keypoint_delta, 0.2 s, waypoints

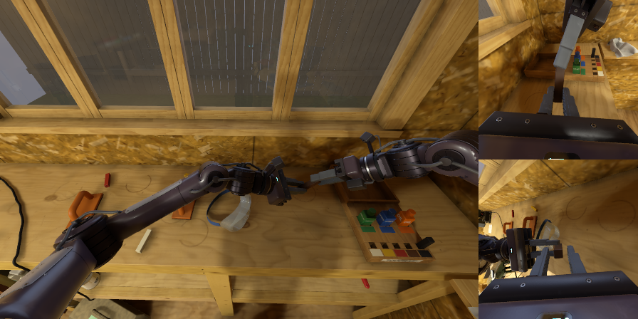R 234 424 363, -66 68 31, 75 62 23, 33. L 189 462 364, 89 40 20, 13 19 -97, 15. Base. Head 0 43. Camera 1645, 0 69 73, 100 0 0

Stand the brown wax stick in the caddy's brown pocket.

R493508501499500500499500500 L500499500499500504501502495 B500500500
